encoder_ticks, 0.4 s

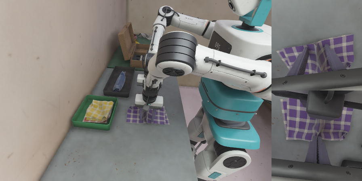R joints 103 17 -123 105 95 -59 -7, 396 -60 59, 0 0 -100, 100 0 0, 2. L joints 107 10 -138 105 -79 33 172, 390 32 17, 0 -17 -99, 100 0 0, 49. Torso joints 389. Base. Camera 408 623 624, 7 -81 -58, -99 -12 4
3217,2241,652,3245,3134,1376,1968,2,3265,2156,476,3238,1151,2429,4007,49,389,0,0,2048

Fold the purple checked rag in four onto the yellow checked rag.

3217,2241,653,3245,3135,1375,1967,4,3261,2158,472,3239,1143,2419,4010,43,388,0,0,2048
